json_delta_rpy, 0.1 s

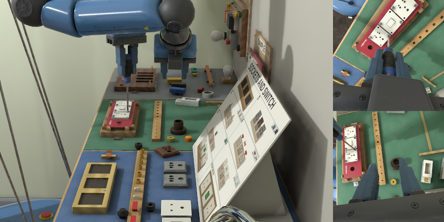R 510 -175 180, 0 67 -75, 100 0 -1, 37. L 385 -50 152, 0 0 -100, 88 48 0, 22. Base. Camera 487 -1382 510, 0 94 -34, 100 0 1

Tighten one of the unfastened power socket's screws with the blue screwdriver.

{"left": {"position": {"x": 0.1, "y": 0.5, "z": -1.7}, "rotation": {"roll": 0.0, "pitch": 0.0, "yaw": -6.4}, "grip": 0.00}}
